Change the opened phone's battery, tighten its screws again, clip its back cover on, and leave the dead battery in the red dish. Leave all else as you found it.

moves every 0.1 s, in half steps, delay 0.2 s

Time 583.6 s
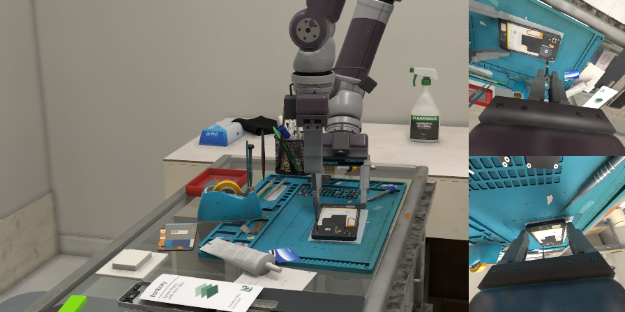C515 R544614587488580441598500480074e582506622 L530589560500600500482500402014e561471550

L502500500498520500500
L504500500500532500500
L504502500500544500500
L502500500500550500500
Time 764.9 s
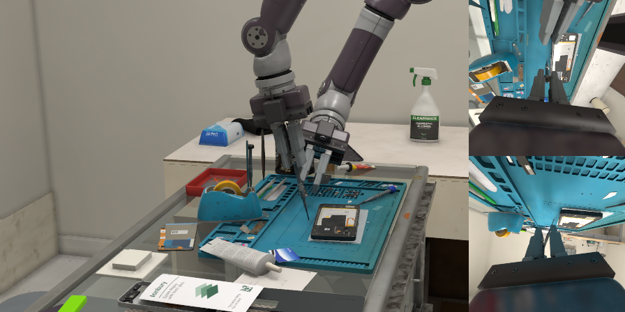C515 R530606592468557424594528481016e587516631 L524592579521598495591479464014e552482563

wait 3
L504498500
hold
L506498501
L504496498
hold
L502494498
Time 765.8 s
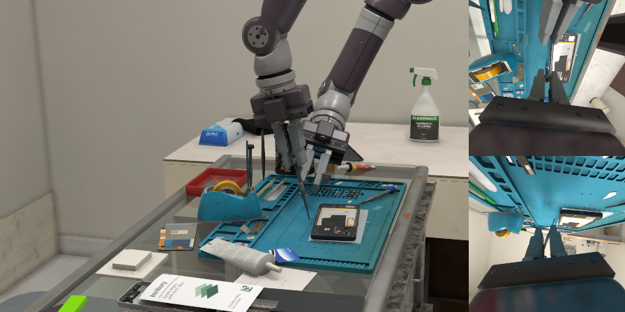C515 R530606592468557424594528481016e587516631 L524592579521598495591479464014e552482563

L502492500
L502492500
L502492500
L502492500
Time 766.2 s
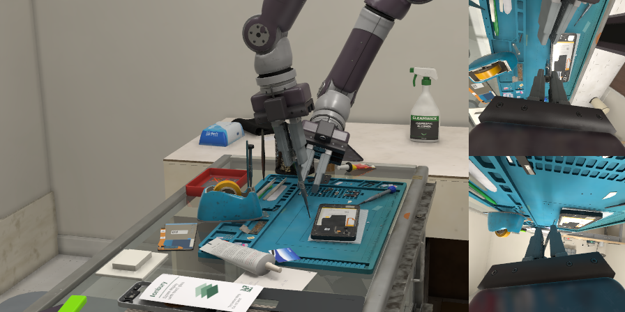C515 R530606592468557424594528481016e587516631 L524591579521598495591479464014e553481563

hold
L504496498
hold
hold
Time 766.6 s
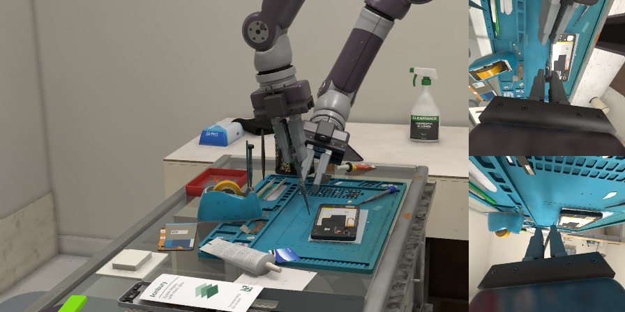C515 R530606592468557424594528481016e587516631 L524590579521598495591479464014e553481562

L502498500
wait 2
L496488483
L490480463502498500500
L487480434512498505500
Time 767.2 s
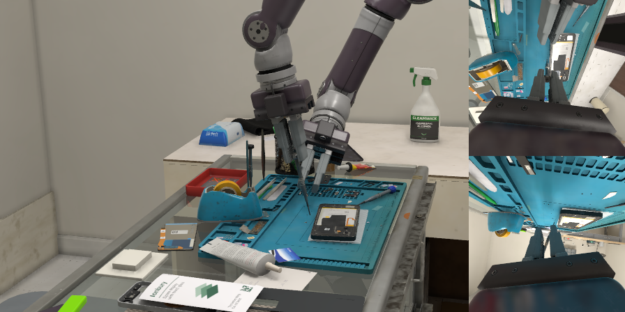C515 R530606592468557424594528481016e587516631 L524589578521598495591479464014e553480562

L489488412523498508500
R501498494501506492500 L492492403531498511500
R499498492504514480500 L494496403533496513500
R497498488507526469500 L493496409531496513500
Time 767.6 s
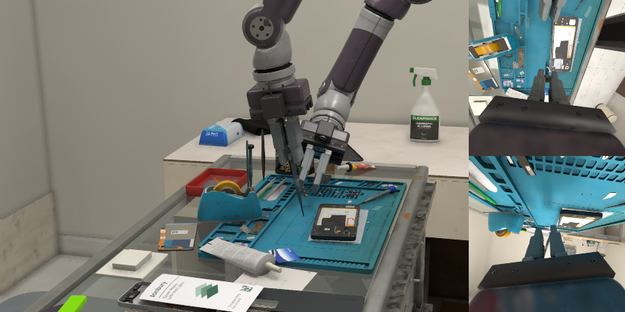C515 R530606592468557425594526479016e587516631 L521586562516598511592489463014e553474547

R497498486508534459500 L494498421527498513500
R497498486509540455500 L498498441521500508500
R495496485511544457500 L500498464514500505500
R495496487513546457500 L500496482506500503500
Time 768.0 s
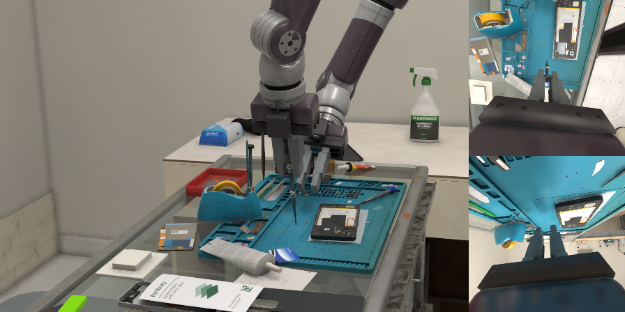C515 R529606589469570435591502459016e586509626 L519586546508595531593504464014e553474530

R495496487512548459500
R497498488512550463500 L504498502
R497500486512552467500
R497502486511554469500
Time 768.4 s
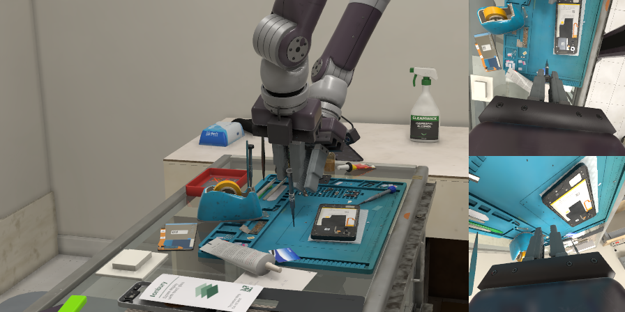C515 R527606586473583452569482430016e582501618 L519586543507594533593506464014e553474527

R497504486513554469500
R497506486513556473500
R497506486514556477500
R497504488514554481500
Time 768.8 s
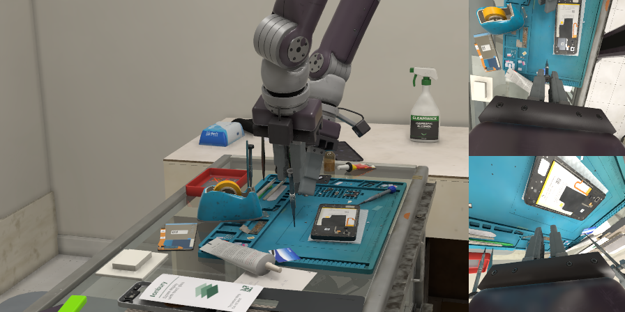C515 R526607583477593470532478408016e577496608 L519586543507594533593506464014e553474527

R499502488512550483500
R497502488513552487500
R497504488515556490500
R495502489517558492500
